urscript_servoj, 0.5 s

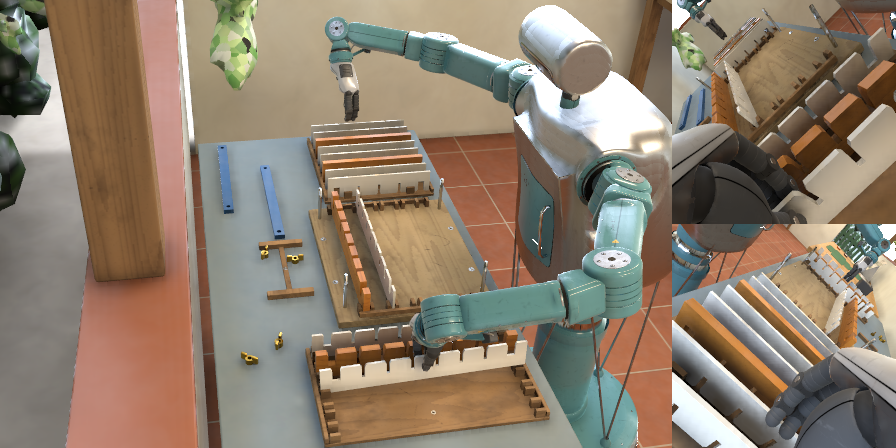R joints 97 66 -75 42 116 -108 -108, 481 -541 894, 0 0 -100, 0 100 0, 19, tips 15 30 124, 23 63 125, 6 64 126. L joints 116 67 -112 75 135 -78 -91, 513 398 863, 0 0 -100, -1 100 0, 0, tips 15 -40 124, 23 -55 125, 6 -55 126. Torso joints 187. Base. Camera 885 1473 1933, -15 -81 -56, -99 17 2
servoj([1.6985, 1.1491, -1.3077, 0.7327, 2.0323, -1.8788, -1.8803]) # right
rq_move(204) # right
set_thumb([0.015, 0.030, 0.124]) # right
set_index([0.023, 0.063, 0.125]) # right
set_middle([0.006, 0.064, 0.126]) # right
servoj([2.0165, 1.1615, -1.9604, 1.3049, 2.3632, -1.3533, -1.5801]) # left
rq_move(255) # left
set_thumb([0.015, -0.040, 0.124]) # left
set_index([0.023, -0.055, 0.125]) # left
set_middle([0.006, -0.055, 0.126]) # left
set_torso([0.187])
set_base([0.000, 0.000, 0.0000])

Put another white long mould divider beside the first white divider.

servoj([1.6997, 1.1485, -1.3078, 0.7307, 2.0318, -1.8800, -1.8811]) # right
set_index([0.023, 0.064, 0.125]) # right
set_middle([0.006, 0.064, 0.125]) # right
servoj([2.2356, 1.1823, -1.9535, 1.4416, 2.3329, -1.3671, -1.2380]) # left
set_thumb([0.017, -0.056, 0.118]) # left
set_index([0.022, -0.047, 0.122]) # left
set_middle([0.005, -0.046, 0.121]) # left
